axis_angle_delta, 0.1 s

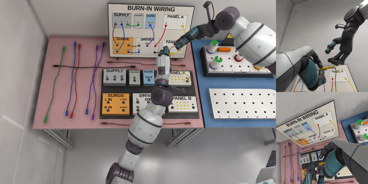R 766 -237 361, -16 84 -52, 54 -36 -76, 28, tips 21 34 153, 33 83 155, 9 82 154. L 767 -189 303, 77 -50 -41, -55 -18 -81, 0, tips 24 -44 133, 27 -69 135, 9 -56 78. Base. Camera 216 198 1201, 38 -18 -91, -28 -96 7

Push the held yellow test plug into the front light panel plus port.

right position: 0.0 0.0 0.0; rotation: 0.60 -0.76 0.27 0.1; gripper: 2.9; thumb: 0.0 -0.1 0.1; index: 0.1 0.0 0.0; middle: 0.0 0.0 0.0
left position: 0.0 0.0 0.0; thumb: 0.2 -1.1 -0.5; index: 0.2 1.1 -0.6; middle: 0.0 0.0 0.0
base: 0.0 0.0 0.0
